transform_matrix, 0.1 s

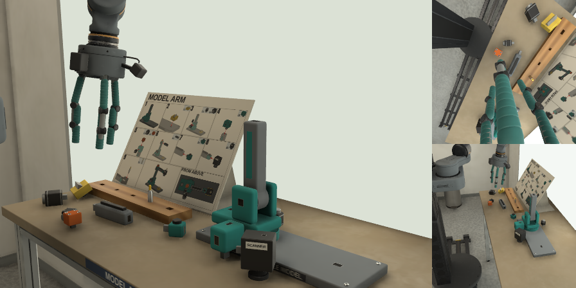R 377 39 196, -12 5 -99, 32 95 1, 71. Base. Camera -134 -855 373, 69 70 -19, 71 -70 -1
matrix: -0.939 0.321 -0.124 0.377 0.317 0.947 0.049 0.039 0.133 0.006 -0.991 0.196; gripper: 0.071
base: 0.000 0.000 0.000

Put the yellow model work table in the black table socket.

matrix: -0.965 0.220 -0.143 0.395 0.212 0.975 0.071 0.087 0.155 0.038 -0.987 0.176
